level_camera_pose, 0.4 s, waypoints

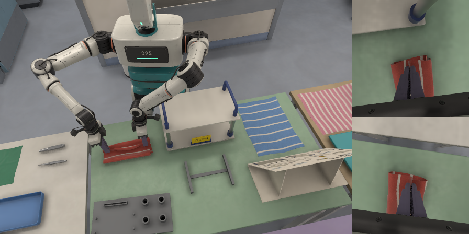R -420 1109 593, 12 99 -12, -18 14 97, 3. L -221 1110 629, -1 99 -14, 18 -14 -97, 3. Base. Camera 1142, -4 81 58, 100 5 0
R395777398512599488482514597003 L445777407499599486518486403003 B500500500

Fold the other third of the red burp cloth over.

R394779399512599489482514597024 L445779409499599486518487403024
